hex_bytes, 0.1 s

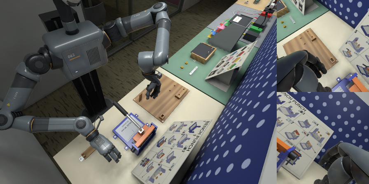R -90 742 154, 38 87 -33, 65 -50 -57, 34, tips 17 21 124, 26 72 125, 6 72 124, -13 40 67. L 92 622 431, -21 84 -50, -68 -50 -54, 32, tips 17 -23 124, 26 -71 125, 6 -71 124, -13 -40 67. Base. Camera 874, 3 80 59, 100 -4 0

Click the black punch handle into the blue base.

done
